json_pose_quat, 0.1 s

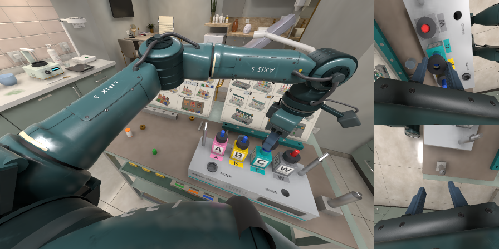R 350 -353 225, 0 0 -100, 94 33 0, 49. L 416 -119 186, 0 0 -100, -86 51 0, 37. Base. Camera 107 30 478, 68 26 -68, 36 -93 0
{"right": {"position": [0.350, -0.353, 0.225], "rotation": [0.002, 0.577, 0.817, 0.001], "gripper": 0.049}, "left": {"position": [0.416, -0.119, 0.186], "rotation": [0.002, 0.496, -0.868, 0.000], "gripper": 0.037}, "base": [0.000, 0.000, 0.000]}

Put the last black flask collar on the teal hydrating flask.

{"right": {"position": [0.350, -0.353, 0.226]}, "left": {"position": [0.416, -0.119, 0.184], "gripper": 0.029}}
